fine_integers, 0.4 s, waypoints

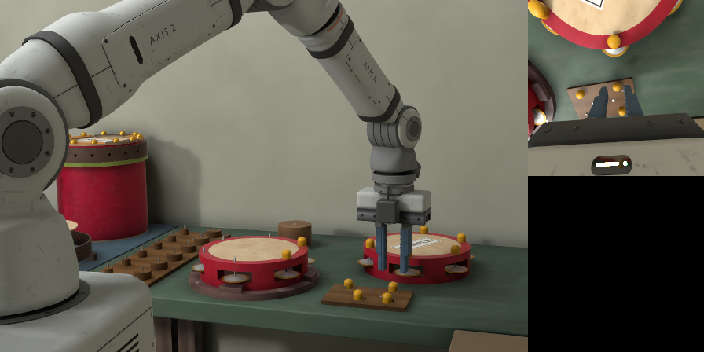R 632 -335 53, 1 0 -100, -18 -98 0, 26. Base. Camera -573 -436 397, 95 25 -16, 25 -97 -2
63190,-33466,5273,31272,-2841,230,2551,0,0,0

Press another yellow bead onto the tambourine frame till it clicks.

63046,-33501,2148,31271,-2859,223,2551,-17,0,0
